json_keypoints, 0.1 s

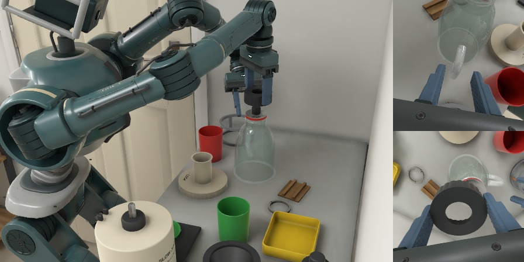R 485 97 253, 0 -1 -100, -57 82 -1, 70. L 448 237 138, 19 -64 -74, -96 -29 1, 38. Base. Camera 535 -954 697, -18 87 -46, 98 18 -4
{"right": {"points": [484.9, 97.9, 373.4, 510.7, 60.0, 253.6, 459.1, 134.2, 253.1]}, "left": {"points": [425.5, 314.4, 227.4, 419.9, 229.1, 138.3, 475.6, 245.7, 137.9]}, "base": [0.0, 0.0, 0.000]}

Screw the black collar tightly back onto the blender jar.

{"right": {"points": [489.6, 125.3, 379.4, 515.6, 93.1, 259.8, 465.8, 156.2, 259.0]}, "left": {"points": [424.7, 315.2, 220.6, 418.9, 230.1, 131.3, 474.6, 246.5, 130.9]}, "base": [-0.1, 0.0, 0.000]}
